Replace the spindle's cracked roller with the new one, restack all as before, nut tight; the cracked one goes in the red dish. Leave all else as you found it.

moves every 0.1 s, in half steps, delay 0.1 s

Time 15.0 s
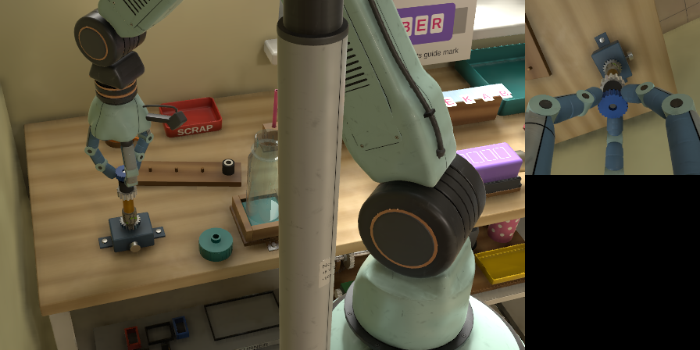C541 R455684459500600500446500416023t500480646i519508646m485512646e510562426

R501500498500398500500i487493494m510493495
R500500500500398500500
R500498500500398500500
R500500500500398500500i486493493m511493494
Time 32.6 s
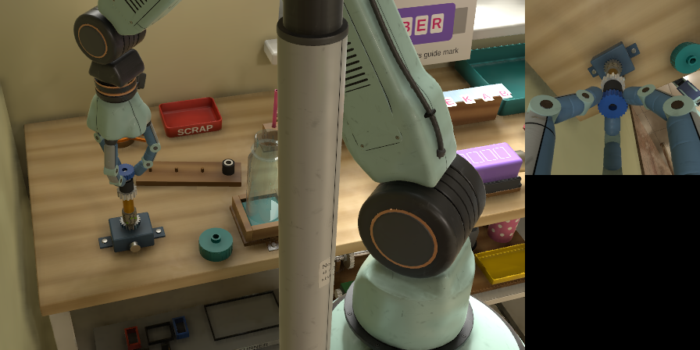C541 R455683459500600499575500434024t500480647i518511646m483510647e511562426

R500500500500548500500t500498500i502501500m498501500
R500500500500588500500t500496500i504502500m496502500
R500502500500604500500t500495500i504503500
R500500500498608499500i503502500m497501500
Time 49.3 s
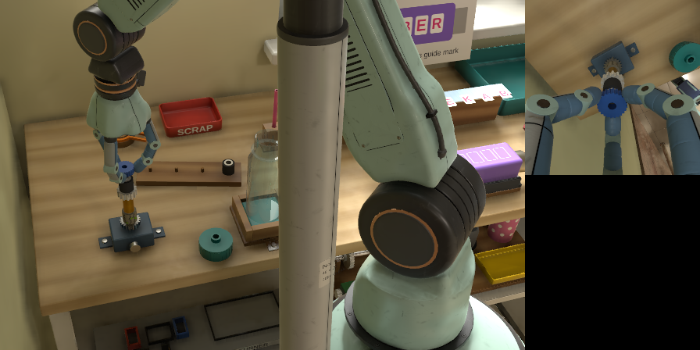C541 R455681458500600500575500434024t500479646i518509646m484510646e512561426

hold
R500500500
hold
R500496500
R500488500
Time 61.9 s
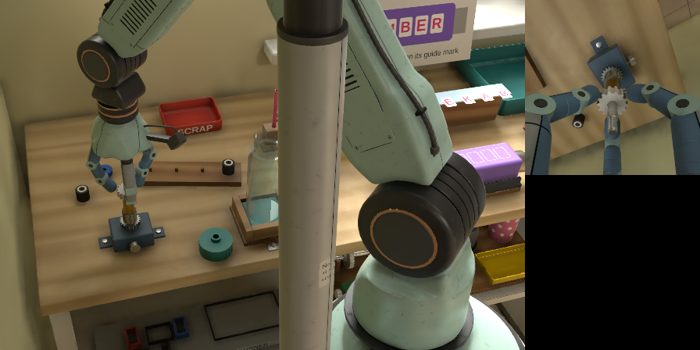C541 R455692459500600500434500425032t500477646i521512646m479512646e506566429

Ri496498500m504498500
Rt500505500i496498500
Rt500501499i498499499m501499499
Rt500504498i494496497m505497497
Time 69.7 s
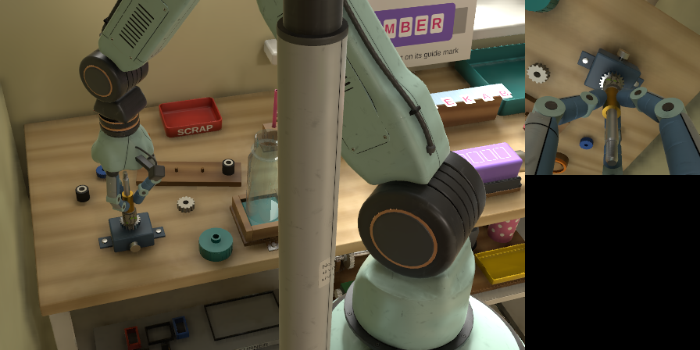C541 R455698458500600500403500477013t500485646i512506646m487508646e504568430

R502438501t500505498i492496496m505496497
R502424501m506496497
R500420500t500506497i490495495m507495496
R500424503t500507497i489495495m509494496
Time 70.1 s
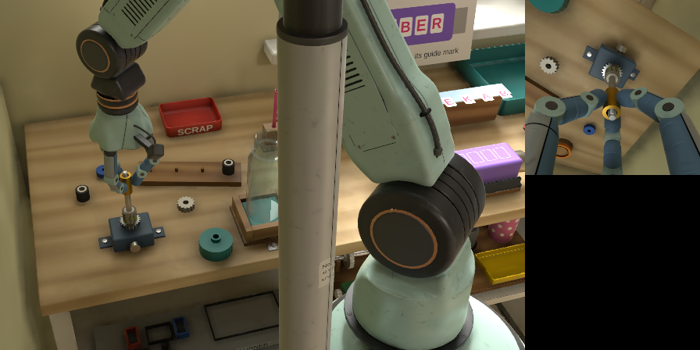C541 R455686458499600500403500477013t500485646i512507646m487508646e510563427

R498450509t500508496i489495494m509494495
R492482519
R486514537
R481538554
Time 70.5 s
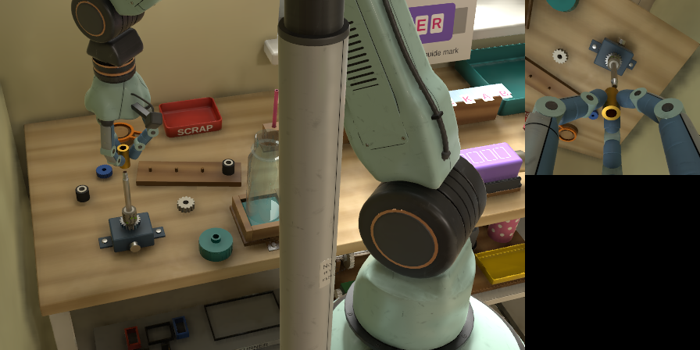C541 R455675461500600500403500477013t500485646i511507646m487507646e514560425

R478552564
R476562567t500506497i491495495
R478570564t500507497i490494495
R480576555
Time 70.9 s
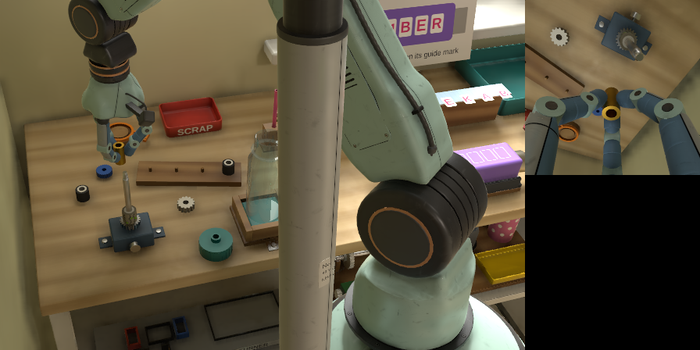C541 R449687475500600500403500477013t500485646i511507646m487507646e503572437

R486582545
R489588534
R493584522
R496574512
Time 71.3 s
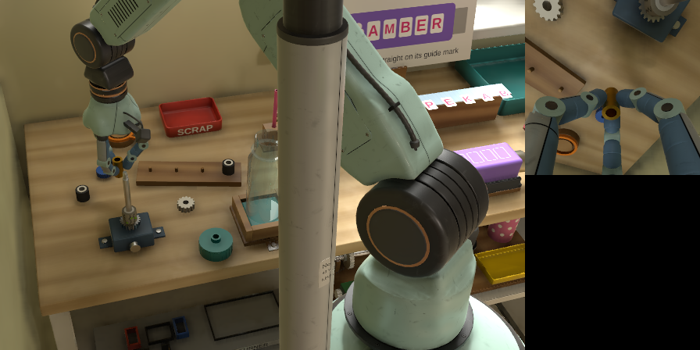C541 R446706484500600500403500477013t500485646i511506646m487507646e496586445

R498552503
R500534500
R501514498t500507497i492496495m508495496
Rt500505497i493497496m506496497
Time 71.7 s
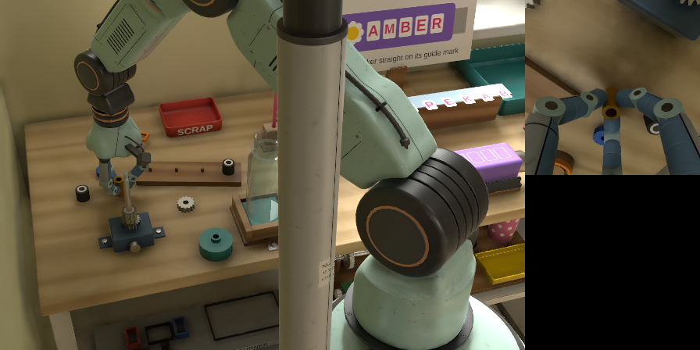C541 R446716485500600500403500477013t500485646i511506646m487507646e494591447

hold
Rt500505498i493497497
R500500500t500504499i495497498m505497498
Rt500501499i498499499m502499499
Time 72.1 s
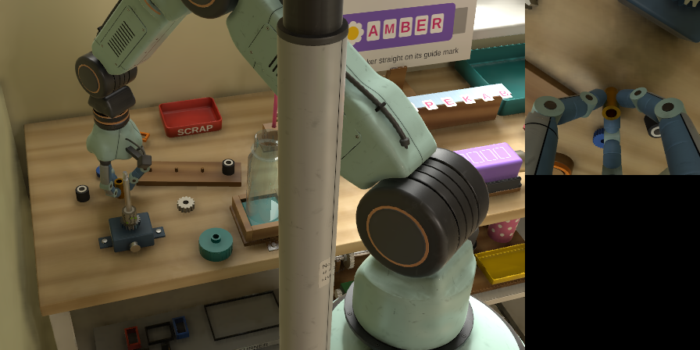C541 R446716485500600500403500477013t500485646i512507646m487507646e494591447

Rt500499500i501500500m499501500
Rt500497500i503502500m497502500
Rt500495500i504503500m496502500
Rt500492500i509506500m493504500
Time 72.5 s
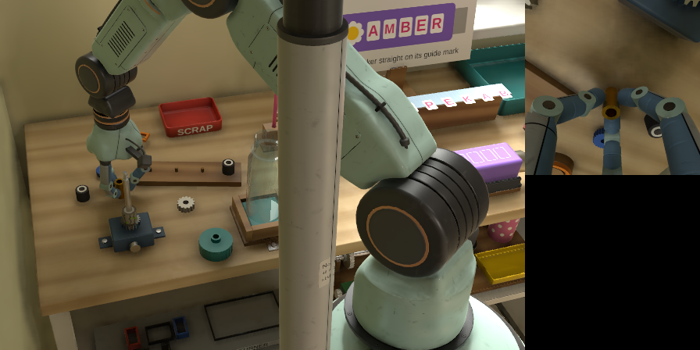C541 R446716485500600500403500477018t500482646i514508647m485508646e494591447

Rt500494500i507504500m495503500
hold
R500498500
R500482500
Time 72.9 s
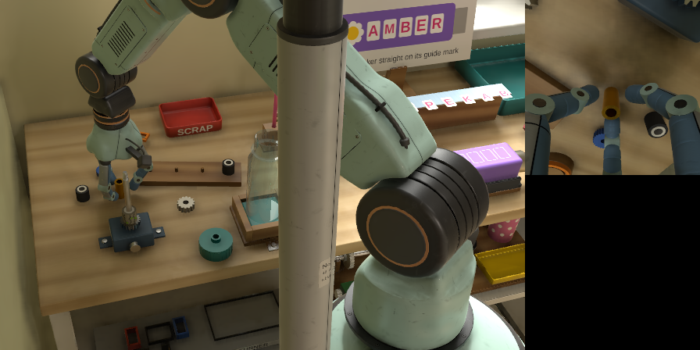C541 R446716485500600500403500477032t500476646i521512647m479511646e494591447

R500462500
R501436496
R502416491
R506408482
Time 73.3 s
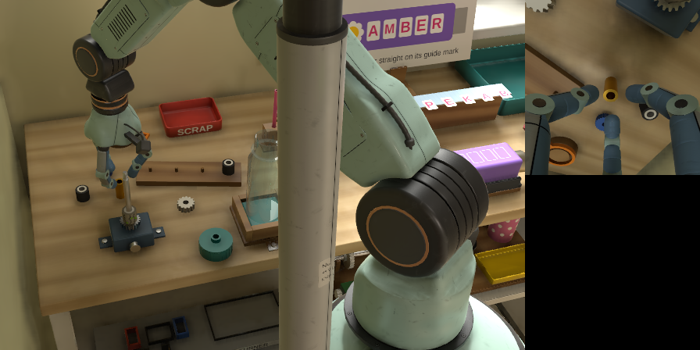C541 R446705485499600500403500477032t500476646i521512647m479512646e496585445

R512410469
R516416454
R520424442
R524436430
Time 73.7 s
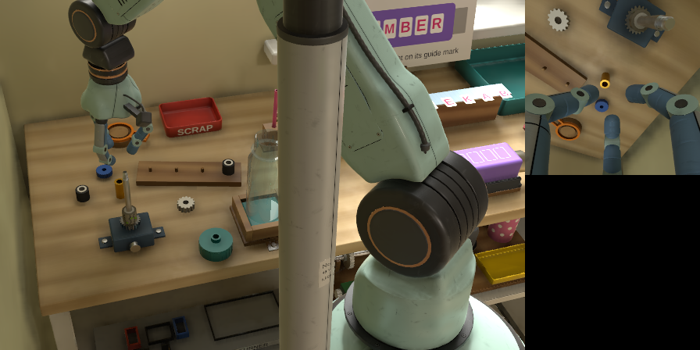C541 R449684475499600501403499477032t500476646i521512647m479512646e506569434

R525448426
R524466433
R519488446
R510524467
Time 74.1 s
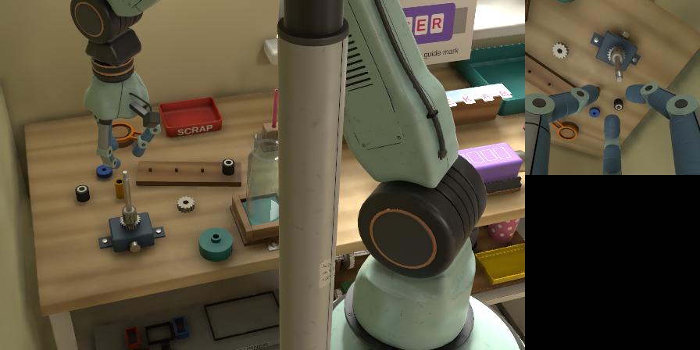C541 R454677462499600501403499477032t500476646i521512647m479512646e512561426

R504558485
R501580496
R500588500
R500584500
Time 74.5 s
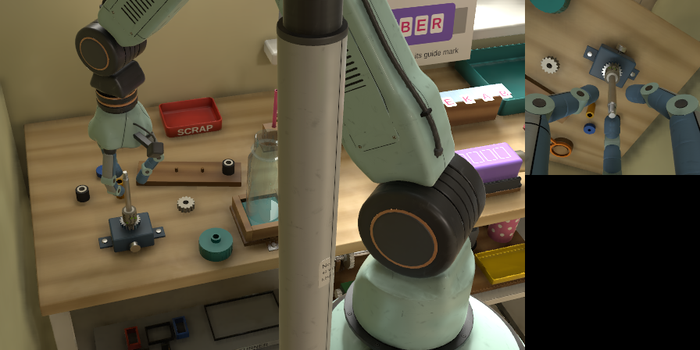C541 R455692458500600500403500477032t500476646i521512647m479512646e506566429

R500574500
R500556500500500500500
R500536500
R500518500
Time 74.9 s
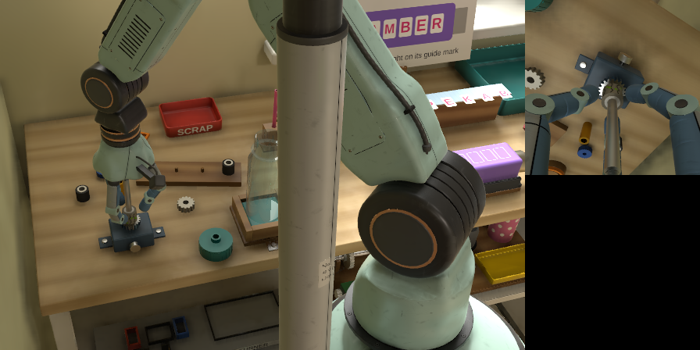C541 R455705458500600500403500477032t500476646i521512647m479512646e500572433

hold
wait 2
Rt500504500i496498500m503498500
hold
Ri496498500m503498500
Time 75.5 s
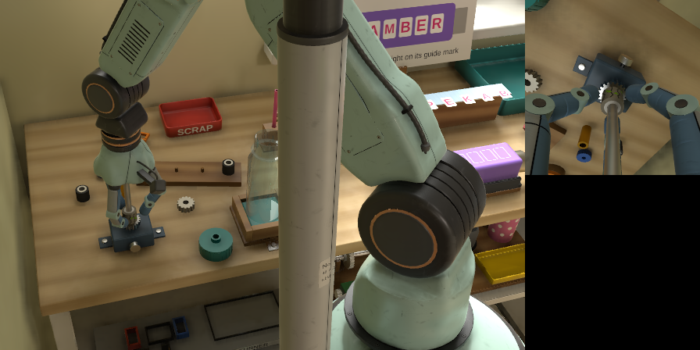C541 R455705458500600500403500477031t500476646i521512647m480511646e500573433

Rt500504501i496497500m504498501
Rt500504501i496497500
Rt500504500i496497500m504498500
Rt500502499i498499499m502499499
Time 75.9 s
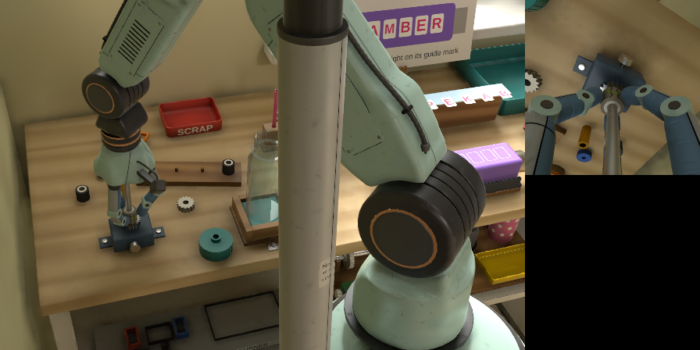C541 R455705458500600500403500477022t500481647i516509647m483509647e500573433

Rt500504498i494497497m506497497
Rt500508496i490495494m510494494
Rt500509496i488494494m512493494
R500492500
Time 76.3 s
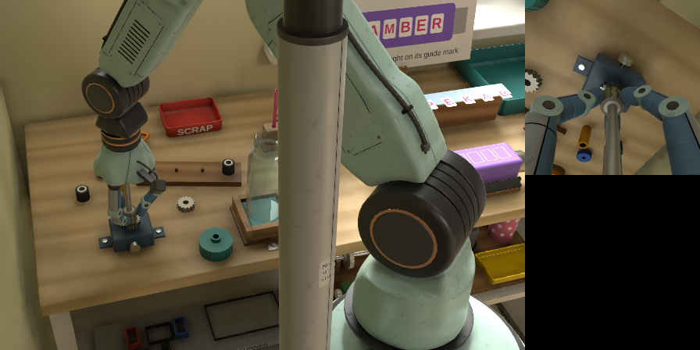C541 R455705458500600500403500477019t500482646i515508646m485509646e500573433

R500476500m510494495
R500456500
R500438500
R500428500
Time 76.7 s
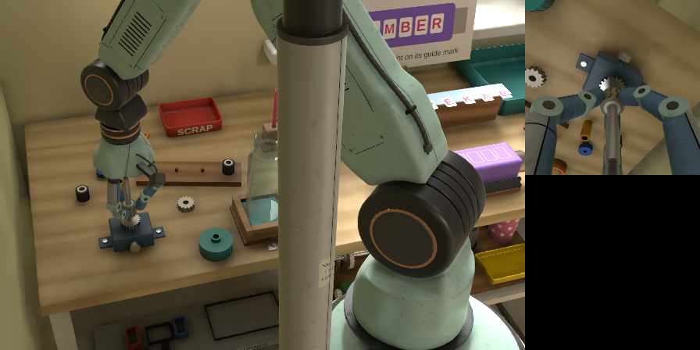C541 R455699458500600500403500477019t500482646i515508646m485509646e504568430

R500424500
R500426500
R500426500
R501440508
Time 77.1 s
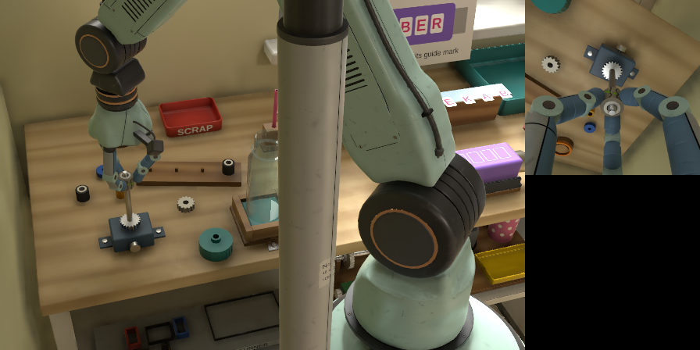C541 R455684458500600500403500477019t500482646i515508646m485509646e510562426

R504464521500498500500
R510490543
R514512567502498501500
R519526586
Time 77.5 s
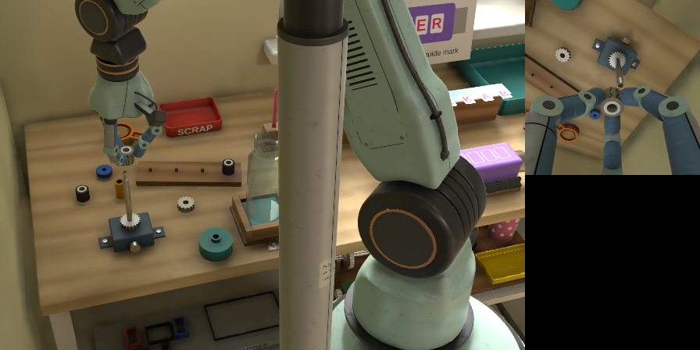C541 R457676465499600500403500476019t500482646i515508646m485509646e514561428

R520530594503498500500
R521530597503496500500
R520530594
R520530594503498500500
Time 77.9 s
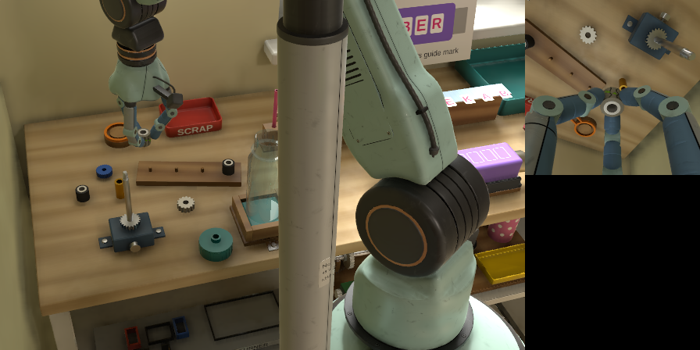C541 R461682485499600501404500474019t500482646i515508646m485509646e512568439

R520530594504498501500
R522530596
R522530596503498502500
R520530594503496502500
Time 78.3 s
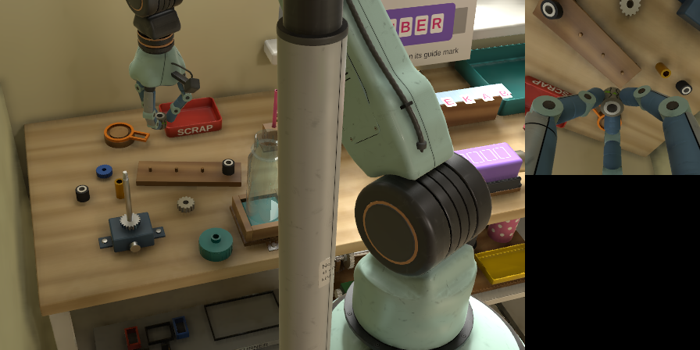C541 R465688503499600502404500473019t500482646i515508646m485509646e511575448

R520530594
R520530594503498500500
R520530594504498501500
R519530593504498501500
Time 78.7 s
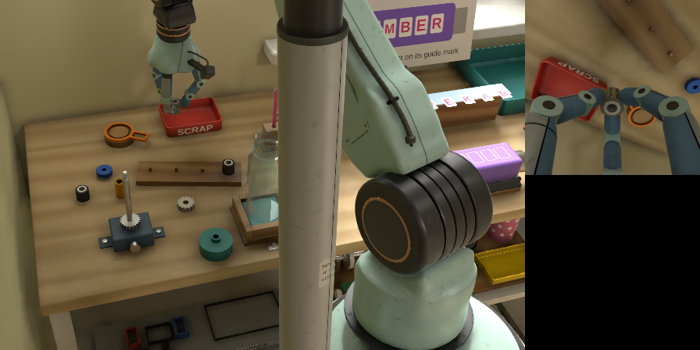C541 R470694524498600503404499471019t500482646i515508646m485509646e511587460

R520530589504498501500
R516530571
R508530542502498501500
R504524518
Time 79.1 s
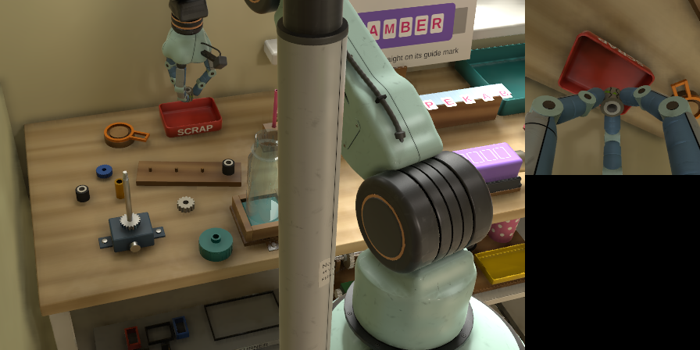C541 R474701543497600505405499469019t500482646i515508646m485509646e512602470

hold
Rm509493495
hold
hold
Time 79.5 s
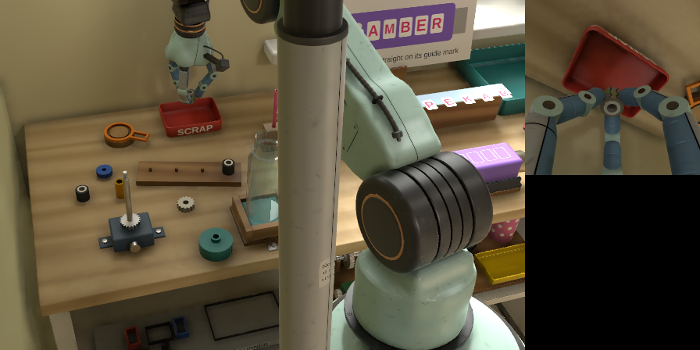C541 R474704545497600505405499469019t500482646i515508646m485508646e512606471

R501516498502512501500
R502532497502522501500t500506498i493497497m506496497
R501542496499524502500
R501542496499520502500t500506497m507496497
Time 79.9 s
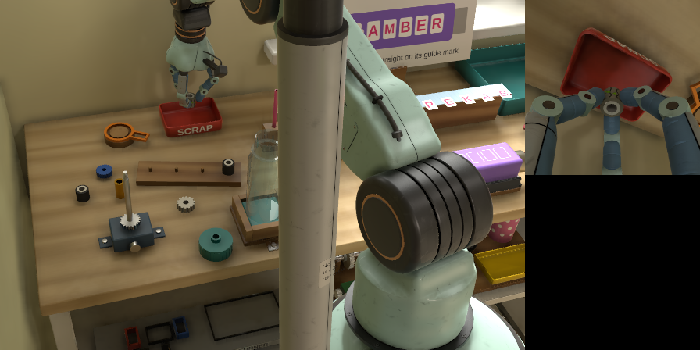C541 R474709544497600506402498478019t500482647i515508646m484508646e512608472

R501538498i493496497
R501528498
R500514500
hold
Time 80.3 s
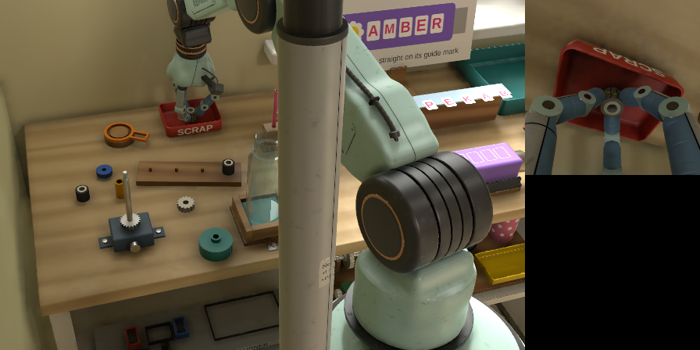C541 R475716544497600506401498485019t500483646i515509646m484509646e512611473

hold
hold
Rt500503499i496498498m504497498
Rt500501500i499500500m501500500
Rt500498500i502501500m498501500
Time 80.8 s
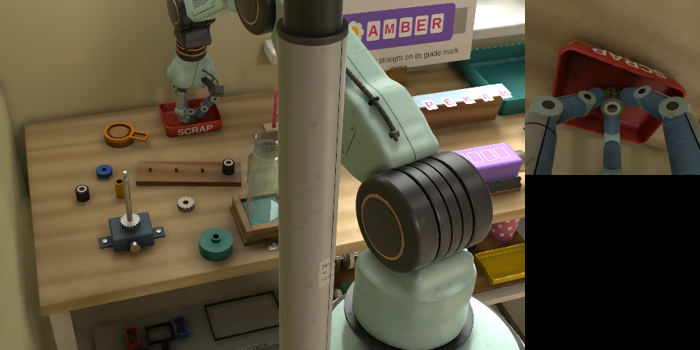C541 R475716544497600506401498485019t500482646i515509646m484509646e511611473

Rt500496500i504502500m496502500
Rt500494500i506503500m495503500
Ri505503500
Ri503502500m498502500
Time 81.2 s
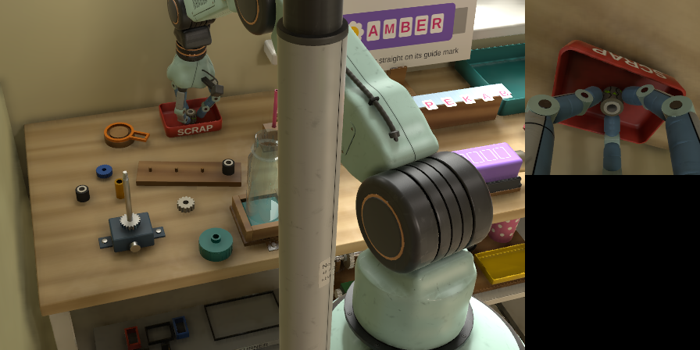C541 R475716544497600506401498485027t500478646i518511647m481510647e512611473

hold
R500490500
R500472500
R505462491500508500500
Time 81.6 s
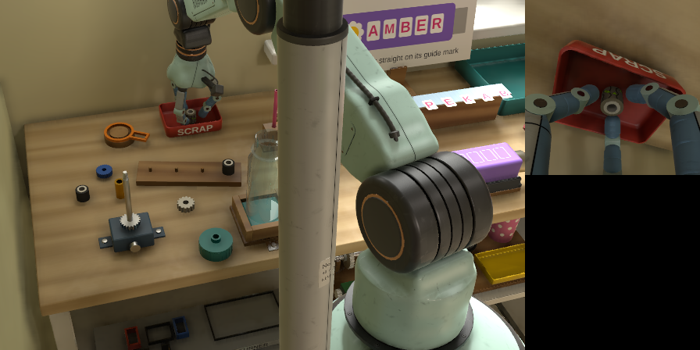C541 R475715544497600506401498485033t500476647i521512647m479512647e512610473

R513462477498522499500
R520472458496530499500
R528480441497534500500
R534486433497536500500
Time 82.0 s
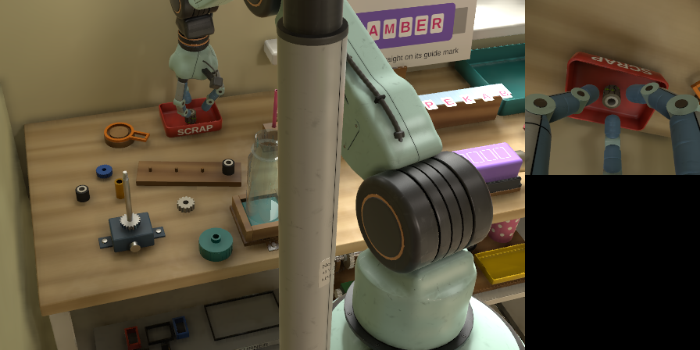C541 R478707537498600505400498502033t500476647i521512647m479512647e514597468

R536488431496536499500
R534490433496536499500
R534488433496536499500
R534488433496536499500
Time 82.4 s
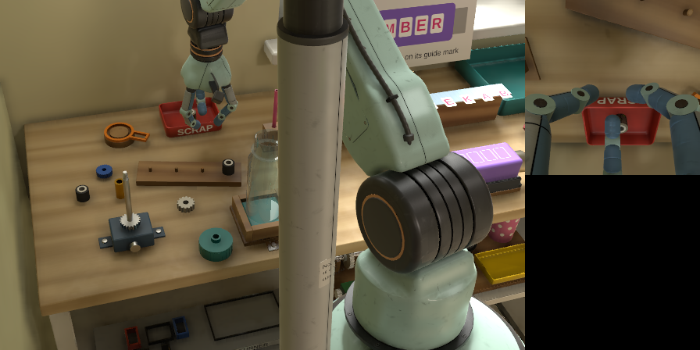C541 R485705523499600504404498529033t500476647i521512647m479512647e517584461

R533488432496536499500
R534490433496534499500
R534490433496534499500
R528498448497530500500
